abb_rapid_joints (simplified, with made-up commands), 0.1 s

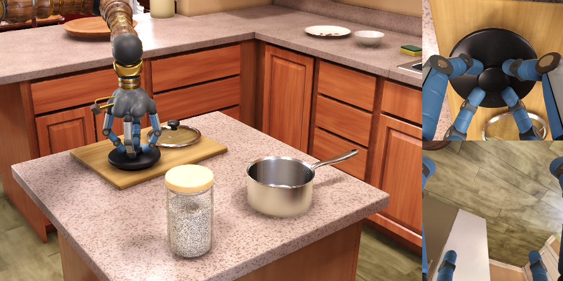R joints -41 105 73 118 74 99 140, 563 -370 367, 9 5 -100, 77 -64 4, 195, tips 0 -110 179, 109 0 179, 0 109 179, -109 0 179. L joints 94 86 -105 138 76 -83 74, 409 426 62, 0 0 -100, -88 -48 0, 45, tips 0 33 178, 32 0 178, -1 -31 178, -33 0 179. Torso joints 382. Camera 1319 -663 708, -47 78 -41, 86 52 0
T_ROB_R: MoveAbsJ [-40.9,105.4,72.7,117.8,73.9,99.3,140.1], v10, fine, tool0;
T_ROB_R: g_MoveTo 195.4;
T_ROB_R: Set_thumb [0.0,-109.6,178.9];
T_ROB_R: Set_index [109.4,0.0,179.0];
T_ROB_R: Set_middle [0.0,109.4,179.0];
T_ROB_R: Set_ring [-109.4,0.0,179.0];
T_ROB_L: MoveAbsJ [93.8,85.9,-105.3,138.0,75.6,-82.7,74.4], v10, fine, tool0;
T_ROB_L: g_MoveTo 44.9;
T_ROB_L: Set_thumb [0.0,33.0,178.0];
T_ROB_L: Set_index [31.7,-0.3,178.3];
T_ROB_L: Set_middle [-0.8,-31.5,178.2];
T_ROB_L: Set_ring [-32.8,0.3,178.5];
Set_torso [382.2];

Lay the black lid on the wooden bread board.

T_ROB_L: MoveAbsJ [93.8,86.1,-105.0,138.1,75.9,-82.8,74.4], v20, fine, tool0;
T_ROB_L: g_MoveTo 44.8;
T_ROB_L: Set_thumb [0.0,34.0,178.0];
T_ROB_L: Set_index [32.7,-0.3,178.3];
T_ROB_L: Set_middle [-0.8,-32.5,178.2];
T_ROB_L: Set_ring [-33.8,0.3,178.5];
